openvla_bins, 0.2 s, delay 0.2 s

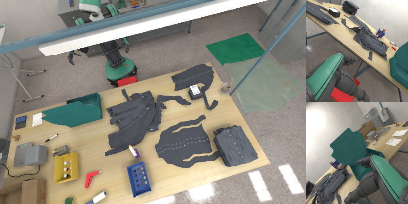R -825 -462 1539, 85 53 -6, -52 80 -32, 96, tips 15 -12 123, 21 106 124, 4 106 125, -13 107 122, -28 104 102. L -365 -626 1693, -54 83 15, -82 -56 14, 96, tips 15 12 123, 21 -106 124, 4 -106 125, -13 -107 122, -28 -104 102. Base. Camera 1450, -8 -44 -90

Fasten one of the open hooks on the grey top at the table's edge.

128 128 128 128 128 128 255 128 128 128 128 128 128 128 128 128 128 128 128 128 128 128 128 128 128 128 128 128 255 128 128 128 128 128 128 128 128 128 128 128 128 128 128 128 134 154 124
